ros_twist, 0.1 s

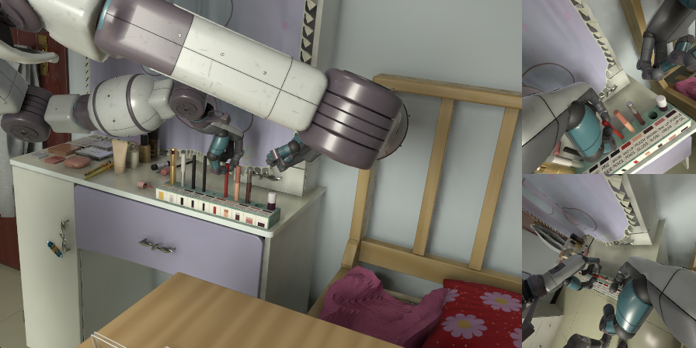R 603 -308 169, -65 64 -42, 75 44 -50, 15, tips 24 33 134, 26 83 135, 9 54 92. L 639 -169 102, 7 0 -100, -100 1 -7, 0, tips 24 -42 134, 27 -71 136, 8 -54 93. Base. Camera -440 -879 551, 82 46 -33, 51 -86 8

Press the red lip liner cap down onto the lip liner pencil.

right_twist: {linear: {x: 0.000, y: 0.000, z: 0.000}, angular: {x: 0.00, y: 0.00, z: 0.00}}
right_gripper: {position: 0.015}
right_thumb: {thumb_x: 0.000, thumb_y: 0.000, thumb_z: 0.000}
right_index: {index_x: 0.000, index_y: 0.000, index_z: 0.000}
right_middle: {middle_x: 0.000, middle_y: 0.000, middle_z: 0.000}
left_twist: {linear: {x: 0.000, y: -0.001, z: -0.030}, angular: {x: 0.00, y: 0.00, z: 0.00}}
left_gripper: {position: 0.000}
left_thumb: {thumb_x: 0.009, thumb_y: -0.087, thumb_z: -0.039}
left_index: {index_x: 0.017, index_y: 0.072, index_z: -0.049}
left_middle: {middle_x: 0.000, middle_y: 0.010, middle_z: -0.020}
cmd_vel: {linear: {x: 0.000, y: 0.000}, angular: {z: 0.00}}
